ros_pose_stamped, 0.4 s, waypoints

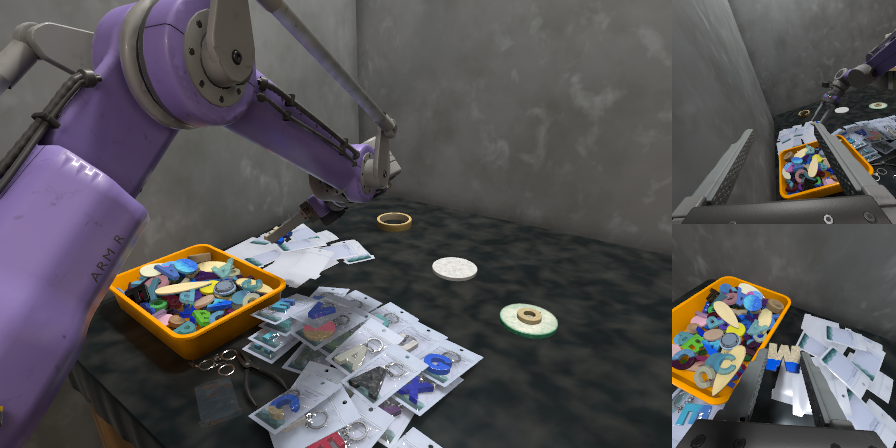R 597 -349 119, 40 69 -61, 88 -46 5, 43. L 428 12 323, 66 -75 -8, -75 -63 -21, 80. Camera -191 -403 451, 92 -6 -38, -8 -100 -4
right_pose: {position: {x: 0.5974, y: -0.3487, z: 0.1187}, orientation: {x: -0.761, y: -0.473, z: -0.391, w: 0.210}}
right_gripper: {position: 0.0432}
left_pose: {position: {x: 0.4284, y: 0.0123, z: 0.3231}, orientation: {x: 0.634, y: -0.374, z: 0.643, w: 0.213}}
left_gripper: {position: 0.0800}

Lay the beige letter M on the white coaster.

right_pose: {position: {x: 0.5997, y: -0.4423, z: 0.1147}, orientation: {x: -0.859, y: -0.292, z: -0.397, w: 0.141}}
right_gripper: {position: 0.0388}
left_pose: {position: {x: 0.4283, y: 0.0124, z: 0.3232}, orientation: {x: 0.634, y: -0.373, z: 0.643, w: 0.213}}
